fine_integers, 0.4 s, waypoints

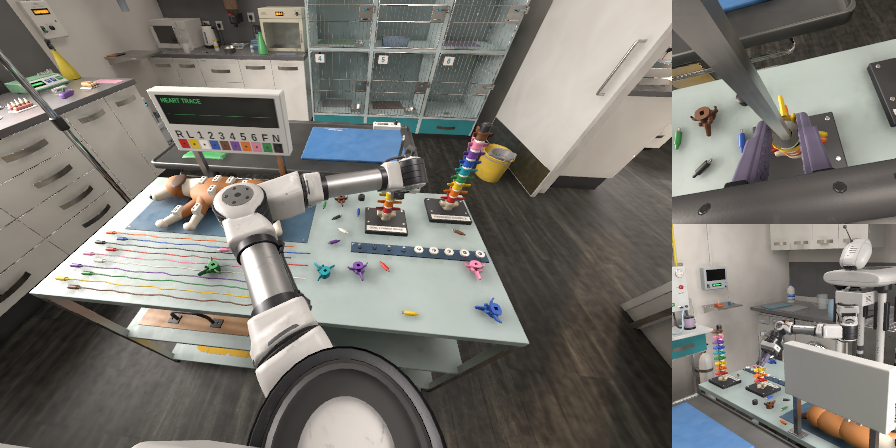R 853 -116 154, 70 0 -71, 1 -100 0, 26. Base. Camera 250 8 603, 69 7 -72, 10 -100 0
85338,-11630,15380,29060,153,11918,2553,0,0,0

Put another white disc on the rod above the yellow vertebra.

85343,-11630,15421,29063,152,11911,3953,18,-19,-3
